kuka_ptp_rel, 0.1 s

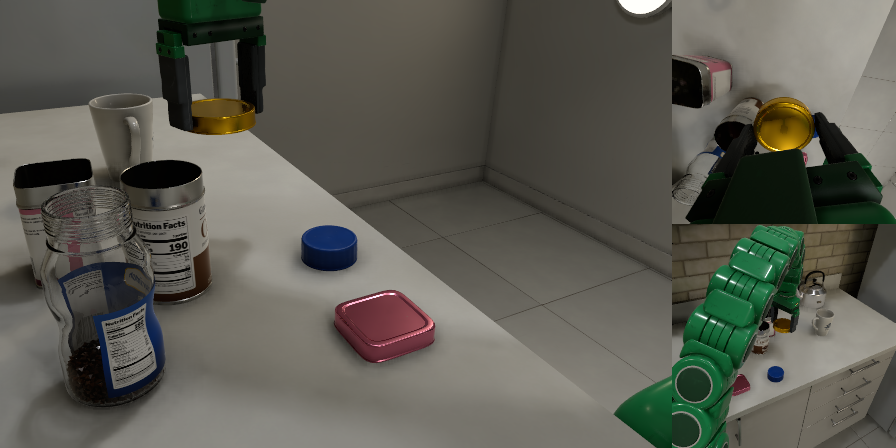R joints -50 10 8 17 -13 27 25, 529 413 167, 0 0 -100, 34 -94 0, 84. Camera -86 601 343, 79 -43 -44, -47 -88 2

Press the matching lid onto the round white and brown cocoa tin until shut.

PTP_REL {A1 -0.64, A2 -0.03, A3 0.60, A4 -0.01, A5 0.84, A6 -0.09, A7 -0.11}
GRIP(74.5)
